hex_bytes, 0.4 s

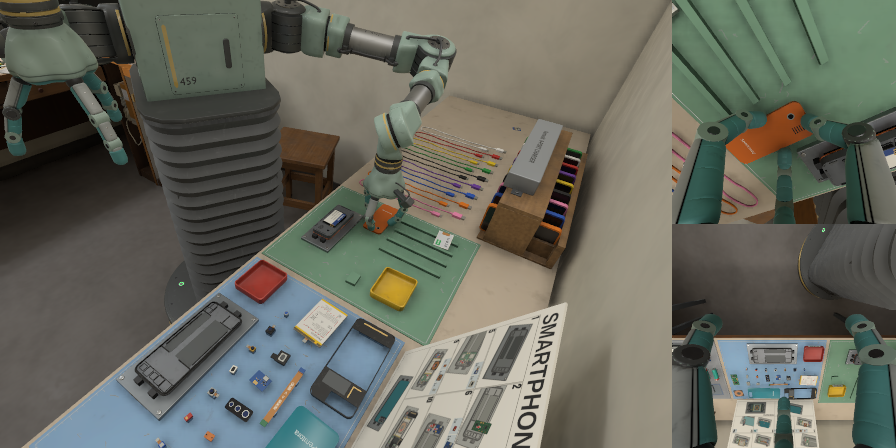R -351 270 484, 0 100 0, 89 0 45, 142, tips 0 -82 147, 71 41 147, -71 41 147. L 139 563 684, 0 100 1, -56 1 -83, 47, tips 0 30 146, 28 -14 147, -28 -16 147. Base. Camera 584, 4 65 76, 100 -6 0

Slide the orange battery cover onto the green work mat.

80080080080080080000080080080080080080080080080080080080080080080096D80089C81B8A579A81A75879C81C800800800
